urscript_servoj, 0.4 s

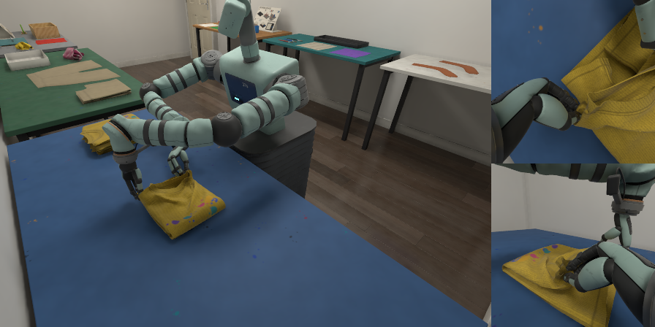R joints 82 36 -81 111 15 -48 139, 485 135 47, 0 76 -65, 93 24 28, 0, tips 14 39 102, 19 49 106, 4 45 105. L joints 96 32 -70 59 110 -110 1, 639 141 44, 0 71 -70, -20 69 70, 0, tips 12 -37 102, 17 -45 105, 5 -45 104. Torso joints 150. Base. Camera 780 802 582, -52 -63 -57, -77 64 0
servoj([1.4234, 0.6243, -1.4075, 1.9410, 0.2554, -0.8323, 2.4200]) # right
rq_move(255) # right
set_thumb([0.014, 0.039, 0.102]) # right
set_index([0.019, 0.049, 0.106]) # right
set_middle([0.004, 0.045, 0.105]) # right
servoj([1.6730, 0.5610, -1.2147, 1.0263, 1.9136, -1.9262, 0.0110]) # left
rq_move(255) # left
set_thumb([0.012, -0.037, 0.102]) # left
set_index([0.017, -0.045, 0.105]) # left
set_middle([0.005, -0.045, 0.104]) # left
set_torso([0.150])
set_base([0.000, 0.000, 0.0000])

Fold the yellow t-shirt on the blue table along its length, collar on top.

servoj([1.5001, 0.6077, -1.4097, 1.9423, 0.3703, -0.8809, 2.4019]) # right
set_thumb([0.016, 0.062, 0.089]) # right
set_index([0.017, 0.029, 0.096]) # right
set_middle([0.004, 0.036, 0.100]) # right
servoj([1.6767, 0.6255, -1.1823, 1.0852, 1.9538, -1.9327, 0.0098]) # left
set_thumb([0.016, -0.060, 0.089]) # left
set_index([0.016, -0.027, 0.095]) # left
set_middle([0.004, -0.037, 0.100]) # left
set_base([0.000, 0.000, -0.0001])
